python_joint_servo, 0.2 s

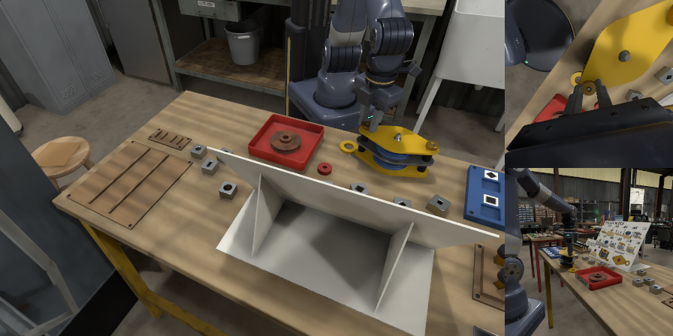R joints 22 16 95 0 69 59, 406 -139 100, 0 -1 -100, 99 16 0, 26. Torso joints 380. Camera 916 -630 607, -67 22 -70, 36 93 -6
arm.servo_j([0.379, 0.276, 1.666, -0.009, 1.199, 1.036])
arm.gripper.move(0.026)
torso.move(0.380)

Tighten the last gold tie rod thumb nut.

arm.servo_j([0.381, 0.275, 1.669, -0.005, 1.194, 1.556])
arm.gripper.move(0.000)
